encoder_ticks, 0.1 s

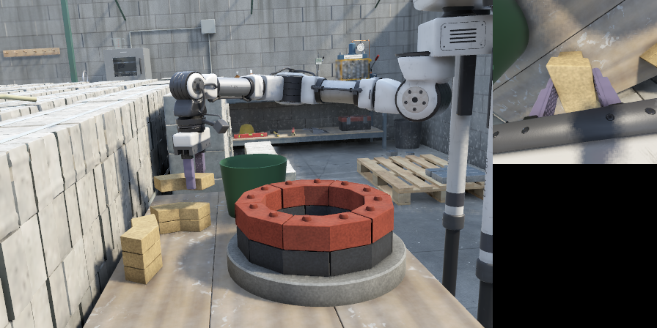R joints 29 94 -85 89 -86 95 -113, 776 150 124, -1 0 -100, 11 99 0, 50. Torso joints 608. Base. Camera 455 1151 389, 19 -96 -22, -98 -18 -5
2381,3115,1078,3066,1070,3130,762,50,608,0,0,2048

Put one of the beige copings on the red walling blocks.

2391,3148,1124,3166,1113,3161,977,37,606,0,0,2048
